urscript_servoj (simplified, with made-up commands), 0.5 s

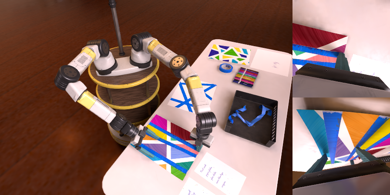R joints 24 75 42 92 -28 4 -52, 716 85 18, 35 66 -66, -88 47 0, 110. L joints 28 84 54 37 -67 74 -44, 789 328 13, 1 1 -100, 75 66 2, 0. Camera 1220 3 929, -71 9 -70, 19 98 -7
right: servoj([0.4220, 1.3089, 0.7323, 1.6124, -0.4856, 0.0663, -0.9146])
right: rq_move(0)
left: servoj([0.4925, 1.4618, 0.9405, 0.6383, -1.1626, 1.2975, -0.7718])
left: rq_move(255)

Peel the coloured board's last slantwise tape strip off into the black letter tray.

right: servoj([0.4056, 1.3103, 0.7058, 1.6069, -0.4850, 0.0657, -0.9108])
left: servoj([0.4804, 1.4727, 0.9369, 0.5995, -1.1649, 1.2985, -0.7914])
